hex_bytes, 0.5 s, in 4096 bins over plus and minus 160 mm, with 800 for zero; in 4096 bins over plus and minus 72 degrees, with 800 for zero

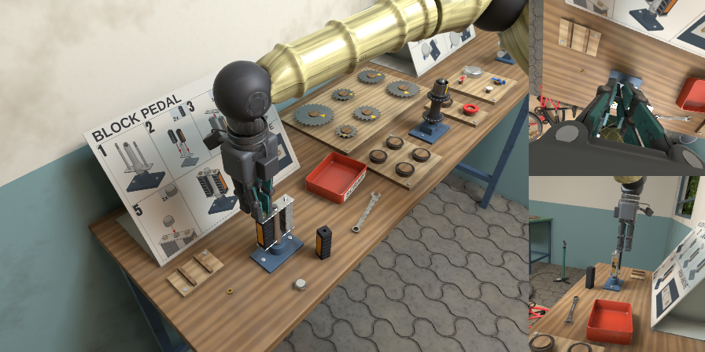R -47 517 507, 0 100 0, 70 0 71, 12. Camera 667, -4 66 75, 100 6 0

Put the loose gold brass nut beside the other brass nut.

7BA75B8018017FF2CDF2B
